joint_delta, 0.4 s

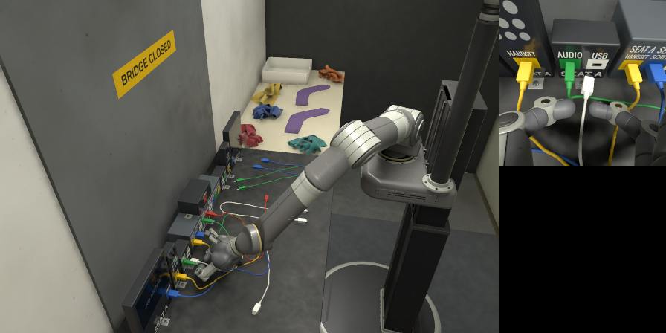R joints -70 68 -29 89 113 -19 47, 648 420 31, 73 -6 -68, -4 -100 5, 17, tips 0 -22 159, 30 122 159, 0 18 160, -30 125 157. Torso joints 869. Camera 225 1206 1047, 24 -78 -58, -96 -27 -3

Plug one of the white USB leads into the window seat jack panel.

R504508507489508488500499t500500499i500503497m500500500r500500501
